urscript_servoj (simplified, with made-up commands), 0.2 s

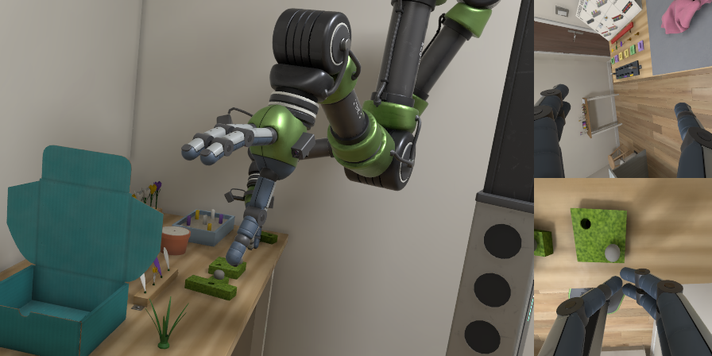R joints -16 18 56 38 -84 72, 501 -35 80, 0 -2 -100, 43 -90 2, 0, tips 0 -9 146, 12 5 147, -12 6 147. L joints 90 0 124 1 -109 1, 82 711 389, 1 83 -56, 2 -56 -83, 126, tips 0 75 145, 12 -74 147, -12 -74 147. Torso joints 842. Base. Camera -248 1177 534, 50 -84 -19, -84 -53 12
right: servoj([-0.2716, 0.3062, 0.9774, 0.6716, -1.4598, 1.2591])
right: rq_move(255)
right: set_thumb([0.000, -0.009, 0.146])
right: set_index([0.012, 0.005, 0.147])
right: set_middle([-0.012, 0.006, 0.147])
left: servoj([1.5782, 0.0061, 2.1681, 0.0204, -1.8951, 0.0098])
left: rq_move(0)
left: set_thumb([0.000, 0.075, 0.145])
left: set_index([0.012, -0.074, 0.147])
left: set_middle([-0.012, -0.074, 0.147])
set_torso([0.842])
set_base([0.000, 0.000, 0.0000])

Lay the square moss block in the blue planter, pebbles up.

right: servoj([-0.2718, 0.3076, 0.9755, 0.6709, -1.4601, 1.2606])
right: set_thumb([0.000, -0.005, 0.145])
right: set_index([0.012, 0.002, 0.146])
right: set_middle([-0.012, 0.001, 0.146])
